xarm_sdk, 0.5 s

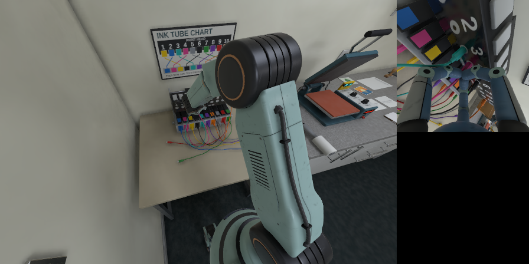R 642 52 1017, 66 -21 -72, 34 -77 54, 1, tips 0 -10 133, 5 3 130, -7 6 133. Base. Head -14 52. Camera 43 191 1556, 60 -15 -78, -25 -97 0
arm.set_servo_cartesian([642.1, 52.4, 1016.6, 142.9, -25.9, 42.5])
arm.set_gripper_position(8)
arm.move_thumb(0.0, -10.2, 132.8)
arm.move_index(5.4, 2.5, 130.3)
arm.move_middle(-7.4, 6.4, 132.8)
base.move(0.0, 0.0, 0.0)
head.move(-14.4, 51.5)

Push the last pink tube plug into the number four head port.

arm.set_servo_cartesian([641.8, 52.3, 1017.1, 142.8, -25.9, 42.5])
arm.set_gripper_position(87)
arm.move_thumb(0.0, -16.3, 132.9)
arm.move_index(12.6, 7.1, 133.0)
arm.move_middle(-12.2, 7.4, 132.8)
base.move(0.2, 0.0, 0.0)
